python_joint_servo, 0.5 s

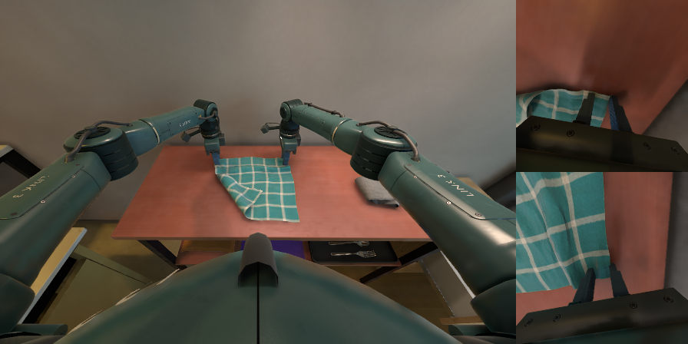R joints 79 4 -90 31 85 -82 -64, 617 -107 793, -3 0 -100, 100 3 -3, 26. L joints 79 14 -91 40 -93 81 -53, 614 165 793, -3 -1 -100, 99 17 -3, 26. Torso joints 339. Base. Head 0 47. Camera 107 0 1267, 68 0 -73, 0 -100 0
right.servo_j([1.373, 0.065, -1.567, 0.549, 1.490, -1.426, -1.116])
right.gripper.move(0.026)
left.servo_j([1.377, 0.240, -1.584, 0.707, -1.631, 1.414, -0.928])
left.gripper.move(0.026)
torso.move(0.339)
base.move(0.000, 0.000, 0.000)
head.move(0.000, 0.822)

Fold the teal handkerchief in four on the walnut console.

right.servo_j([1.382, 0.126, -1.625, 0.680, 1.531, -1.407, -1.045])
right.gripper.move(0.008)
left.servo_j([1.370, 0.280, -1.589, 0.792, -1.635, 1.410, -0.874])
left.gripper.move(0.009)
